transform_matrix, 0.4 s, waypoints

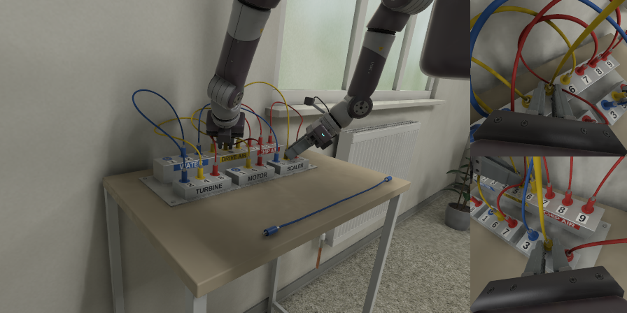R 530 -146 51, 56 45 -70, 64 -77 1, 18. L 635 19 75, 54 -45 -71, -64 -77 0, 18. Base. Camera 10 507 284, 73 -62 -30, -63 -78 6
right matrix: 0.535 0.637 0.555 0.530 0.454 -0.771 0.446 -0.146 0.712 0.014 -0.702 0.051; gripper: 0.018
left matrix: 0.543 -0.643 0.540 0.635 -0.458 -0.765 -0.452 0.019 0.704 -0.002 -0.710 0.075; gripper: 0.018
base: 0.000 0.000 0.000

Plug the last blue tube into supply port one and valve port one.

right matrix: 0.535 0.637 0.556 0.522 0.452 -0.771 0.448 -0.152 0.714 0.012 -0.700 0.061
left matrix: 0.542 -0.643 0.540 0.623 -0.457 -0.766 -0.453 0.025 0.705 -0.002 -0.709 0.086
